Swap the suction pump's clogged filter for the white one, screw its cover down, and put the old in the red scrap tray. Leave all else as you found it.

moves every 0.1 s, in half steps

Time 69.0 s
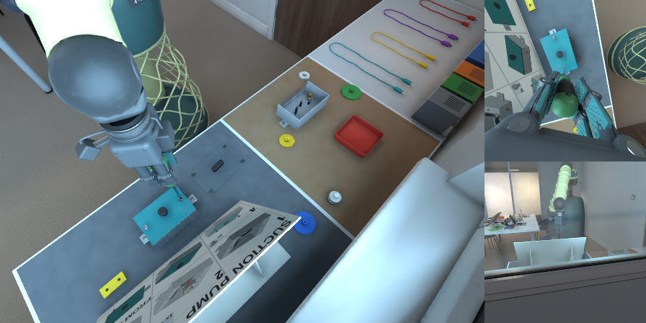C562 R461605299500600500492500600031e426477390

hold
hold
hold
hold
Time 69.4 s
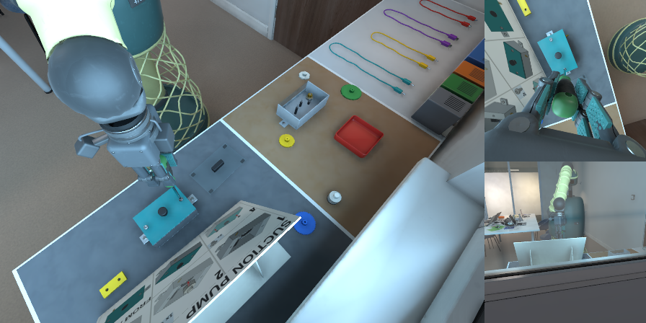C562 R461605299500600500497500600031e427478391

R499502502
R499508504
R499512502
R499514502500496500500
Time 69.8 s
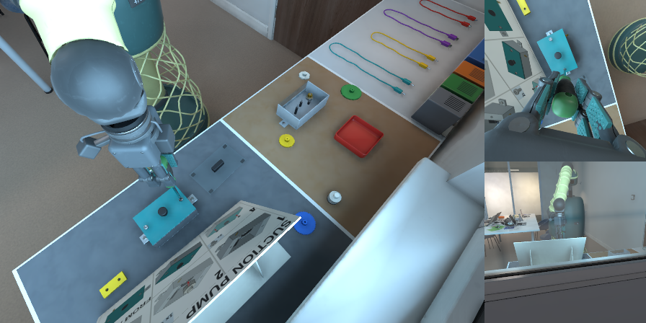C562 R461606299500600500496500600031e427478391

R500514500502474501500
R500514500502444501500
R498514499502418501500e436484446
R498512499502400499500e421482434
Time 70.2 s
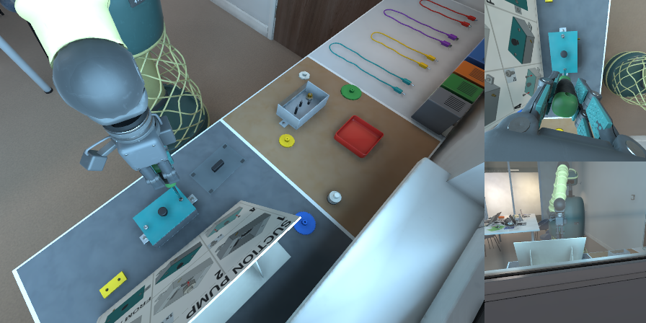C562 R461606299499600499452501588031e420475385

R498512499502390499500e420488431
R499512498502388501500e421494429
R500512500502390501500
R500512500502390499500
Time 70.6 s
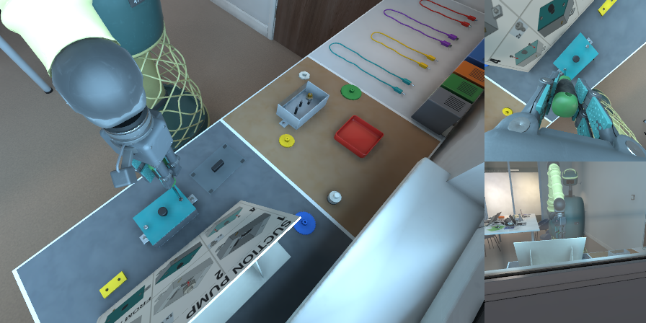C562 R461606299499600499403499524031e404473372

R498510499502390499500
R499510498502390499500
R500510500502390499500e420524425
R500510500502390499500e422528425
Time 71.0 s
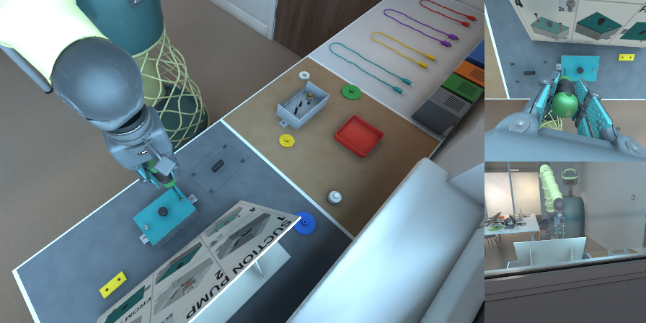C562 R461606299499600499416499446031e388475359

R500510500502388499500e422534425
R501508498502390499500e424540426
R501508498502390499500
R500508500503390497500
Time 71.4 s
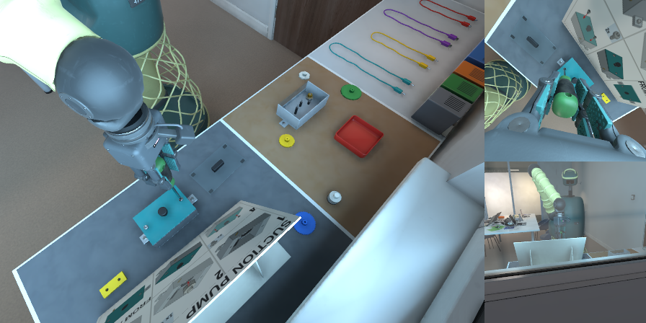C562 R461607299499600499483499401031e374482345

R500508500503390497500
R502508501502390499500e440558435
R502508501502390499500e443560438
R501506502502390499500e448560443
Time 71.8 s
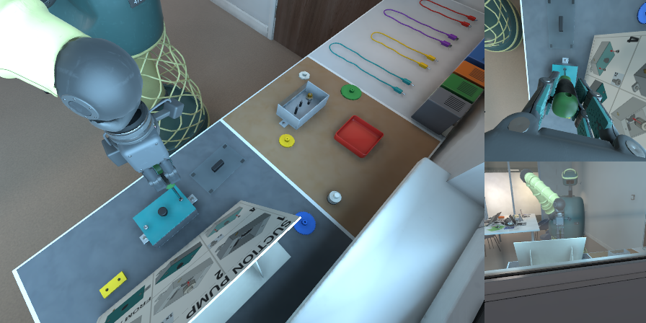C562 R461607299499600499560500420031e362492333

R501506502502388499500
R501506502502388499500
R499506502502390499500
R499506504502398499500e467554461
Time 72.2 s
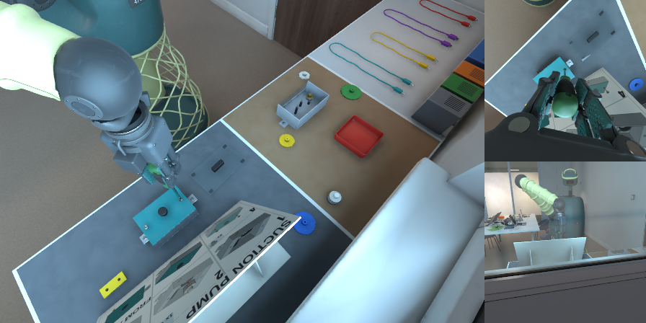C562 R461607299500600499599500490031e354503325

R499506502502436499500
R499506502502476499500
hold
hold
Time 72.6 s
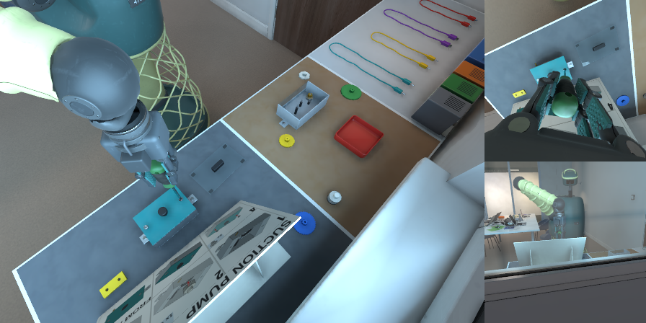C562 R461607299500600499600500509031e351507322

R501498502
R502492501502504501500
R502488501502526501500
R501488502500554500500
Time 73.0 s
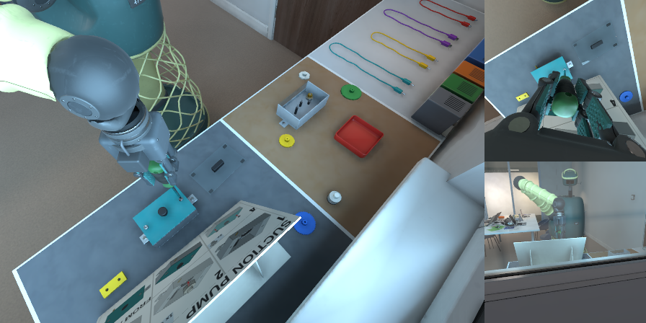C562 R461605299500600500600500495031e352506322

R501492502500582500500e516464525
R500496500500600500500e522458531
R501498498500610500500
R501498498500614500500
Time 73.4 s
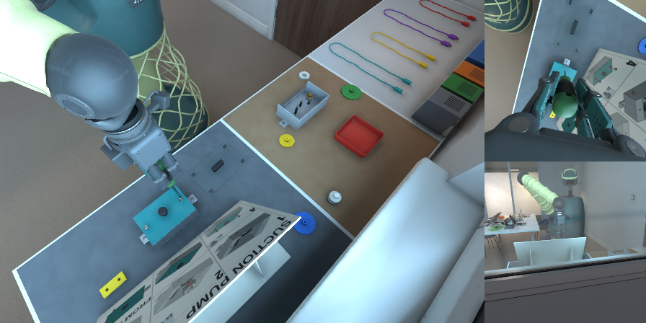C562 R461605299500600501568500427031e357497329

R500496500500616500500e542446548
R498498499500616500500
R498500499499614502500
R500500500499616502500e559454561
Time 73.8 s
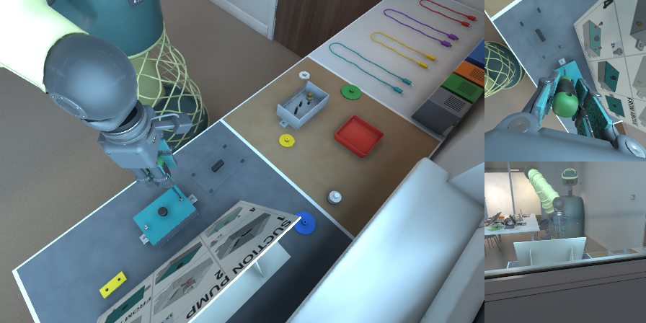C562 R461605298500600500488500401031e368485341

R499498502500616500500
R498498501500616500500
R498498501500616500500
R501500502500614500500
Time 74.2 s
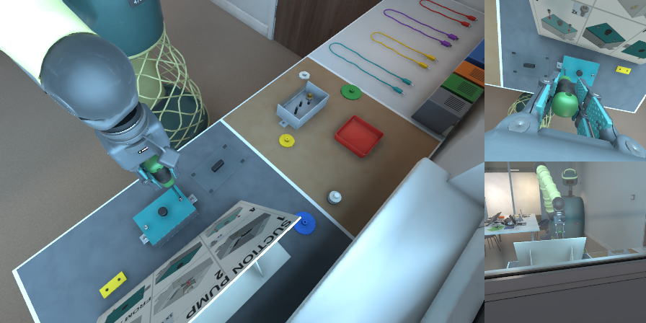C562 R461605299500600500416500446031e382476355

R499500502500614500500e573478565
R498500501499614502500
R498500501499616502500
R501498502500616500500e579494565
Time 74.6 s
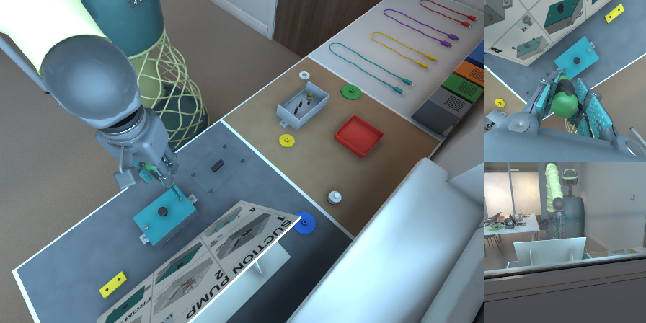C562 R461605299500600500405500530031e399473370

R503498503500614500500
R499500502500614500500
R499502502499612502500e578512560
R501500502498606501500
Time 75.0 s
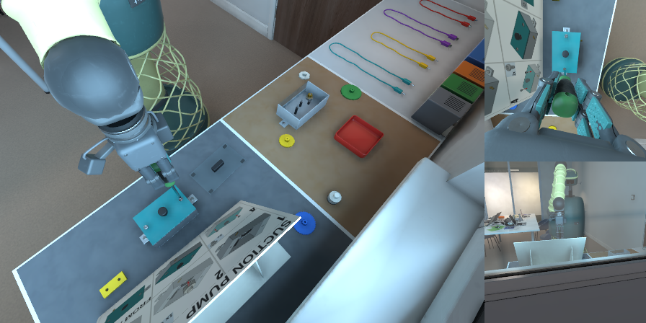C562 R461605299500600500460500592031e416474383

R501498502498584499500
R502498501500558500500
R500500500500532500500
hold
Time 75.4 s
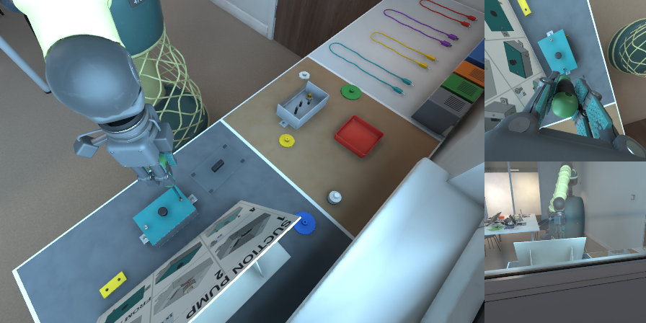C562 R461605299500600500497500600031e426477390

hold
hold
hold
R499504502
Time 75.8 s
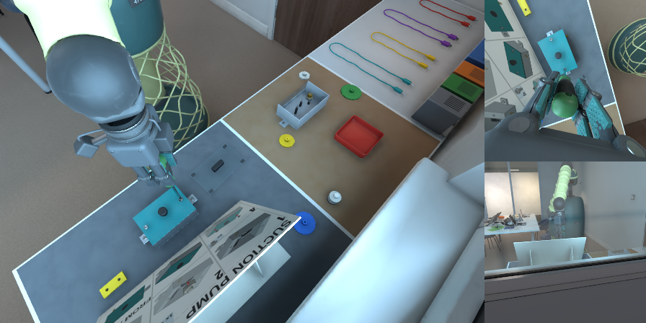C562 R461605299500600500497500600031e426477391

R498508501
R498512501
R499514502502496501500
R499514502502474501500
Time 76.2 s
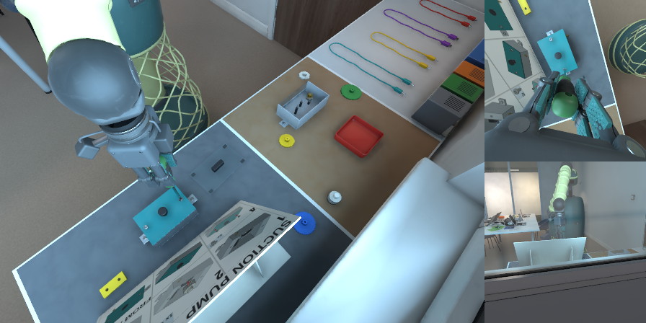C562 R461606299500600499493501600031e426477390

R500514500502444501500
R498512499502418501500
R498512499502400501500
R499512498502392501500e419490429
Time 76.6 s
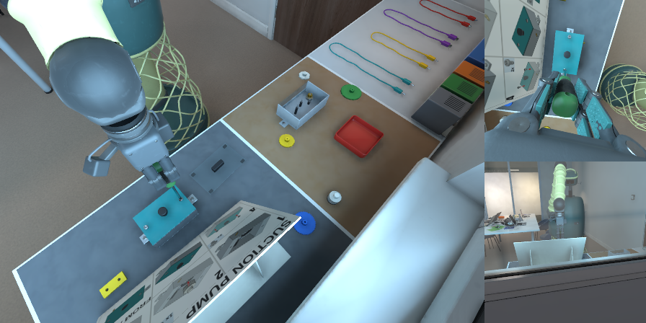C562 R461606299499600499435501576031e416474382

R501512498504388501500
R499512498504388499500
R498510499502390499500
R499510502500390500500
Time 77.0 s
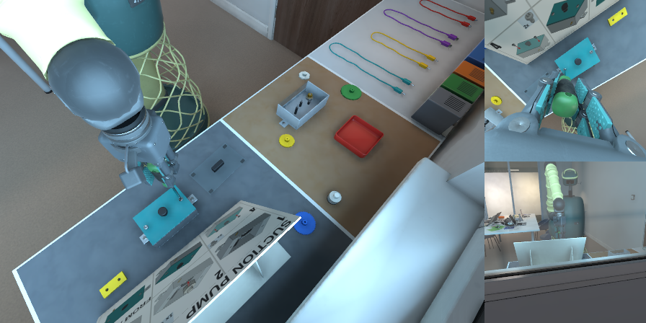C562 R461606299500600499400500504031e398473368

R502510501502390501500
R500510500502390501500e420524423
R499510498502390499500e416530422
R498508499503390497500
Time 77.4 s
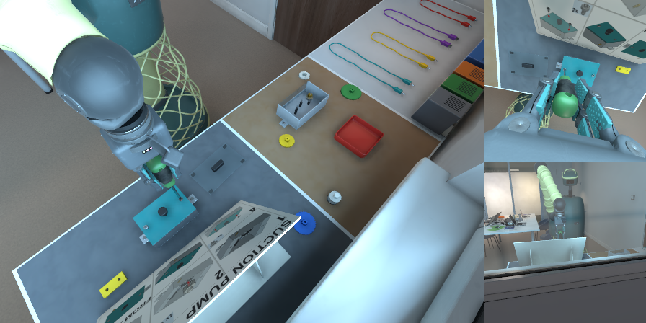C562 R461606299499600499429499430031e383477355

R500508500502390499500
R502508501502388499500
R500508500502390499500e431552428
R500508500502390499500e431556428
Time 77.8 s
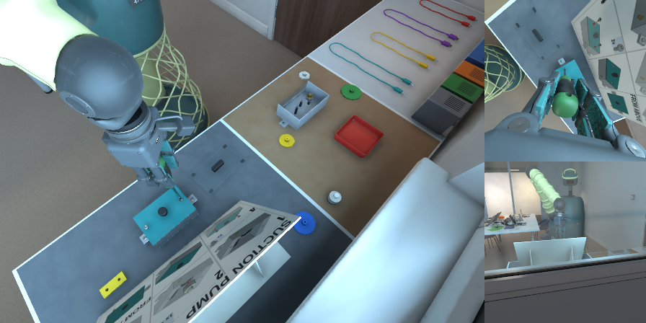C562 R461606299499600498503498400031e370484342

R500508500504390499500
R502506501504390499500
R501506502502390499500
R499506502502388499500e454560449
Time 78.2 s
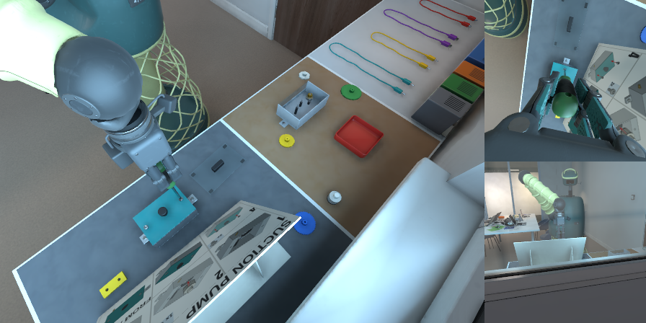C562 R461606299499600499576500435031e359495331

R499506502502388499500
R499506502502390501500e463560456
R499506502502398501500
R499506502502436499500
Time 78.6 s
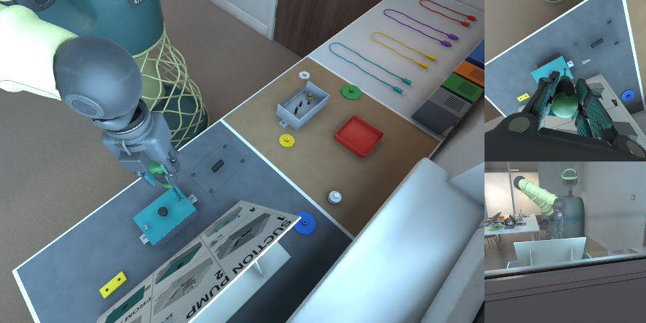C562 R461607299500600499600500504031e352506322

R499506502502476499500
hold
hold
R500498500
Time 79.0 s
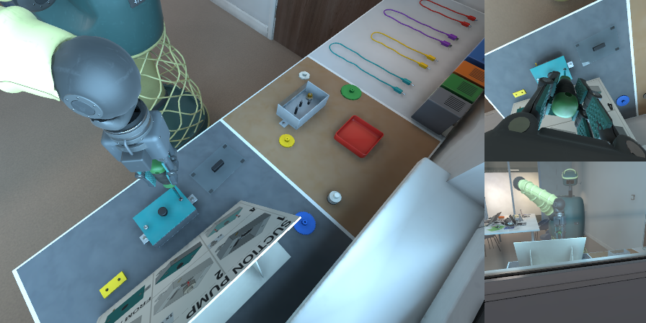C562 R461606299500600499600500509031e351507321

R500492500502504499500
R499488502502526501500
R501486502500554500500
R503490503500582500500e518464524
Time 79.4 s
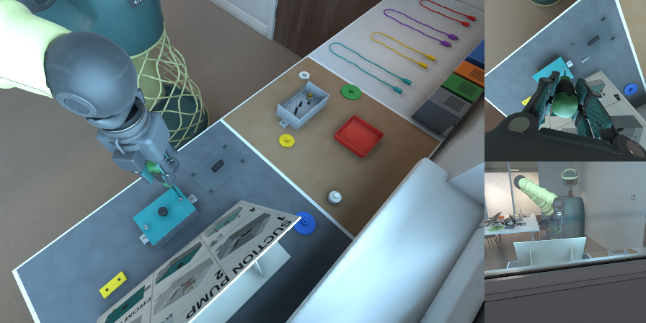C562 R461605299500600500598500480031e352504323

R500496500500600500500e525458530
R499500498500610500500
R500500500500614500500
R502496501500616500500e544446550
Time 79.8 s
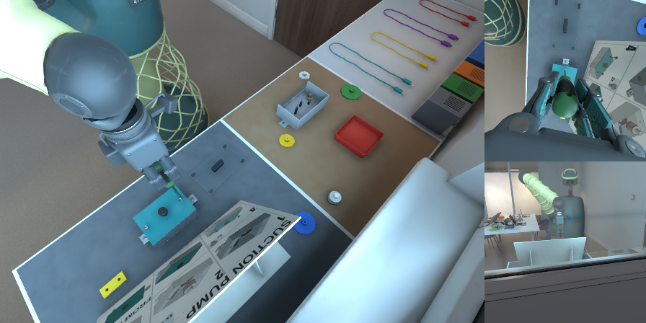C562 R461605299500600500551500414031e359494332

R500496500499616502500
R498498499499616502500e553450555
R500500500500616500500
R499500502500616500500
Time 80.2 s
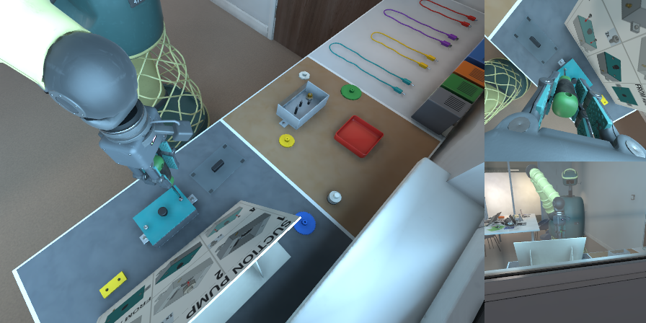C562 R461605299500600500467500406031e370483343

R499498502500616500500
R499498502500616500500
R498500501500614500500e570470566
R499500502499614502500
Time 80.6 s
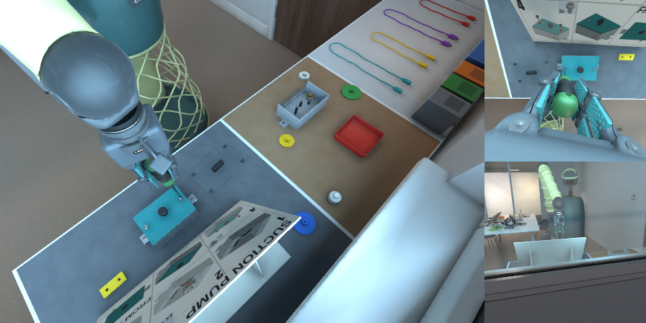C562 R461604299500600500406500465031e385475358

R499500502499616502500e577482566
R501500502500616500500
R499500502500614500500
R499498502500614500500
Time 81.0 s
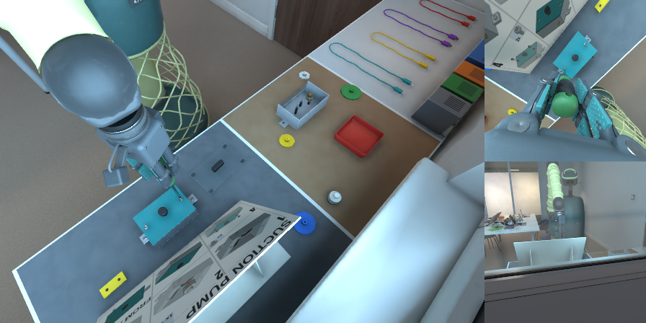C562 R461604299500600501413500550031e402472372

R501498502499616502500
R501500502499612502500e580512561
R502500501498606499500
R500500500498584499500
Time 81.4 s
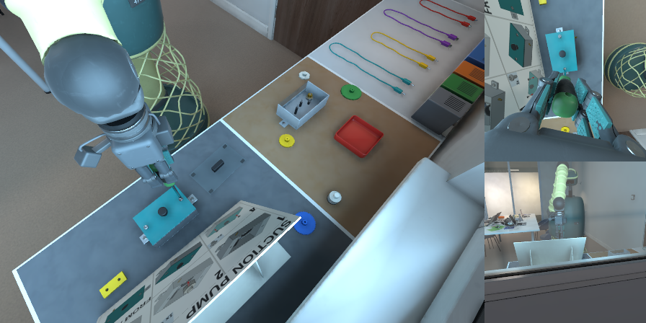C562 R461604299500600500477500597031e419474386

R499500502500558500500
R499500502500530500500
R498500499500510500500
hold
